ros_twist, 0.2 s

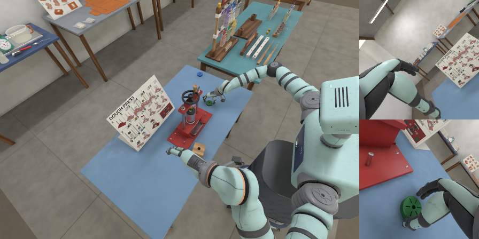R 621 -337 23, 0 0 -100, 100 6 0, 57, tips 13 4 105, 18 72 105, 3 75 106. L 547 312 500, 40 -9 -91, -89 19 -41, 81, tips 13 10 103, 18 -89 104, 3 -89 105. Base. Camera 459 478 1019, 26 -49 -83, -92 -40 -5

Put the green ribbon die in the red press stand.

right_twist: {linear: {x: 0.001, y: 0.000, z: -0.032}, angular: {x: 0.00, y: 0.00, z: 0.00}}
right_gripper: {position: 0.048}
right_thumb: {thumb_x: -0.005, thumb_y: 0.011, thumb_z: 0.000}
right_index: {index_x: 0.000, index_y: -0.007, index_z: 0.000}
right_middle: {middle_x: 0.000, middle_y: -0.010, middle_z: -0.005}
left_twist: {linear: {x: 0.000, y: 0.000, z: 0.000}, angular: {x: 0.00, y: 0.00, z: 0.00}}
left_gripper: {position: 0.081}
left_thumb: {thumb_x: 0.000, thumb_y: 0.000, thumb_z: 0.000}
left_index: {index_x: 0.000, index_y: 0.000, index_z: 0.000}
left_middle: {middle_x: 0.000, middle_y: 0.000, middle_z: 0.000}
cmd_vel: {linear: {x: 0.000, y: 0.000}, angular: {z: 0.00}}
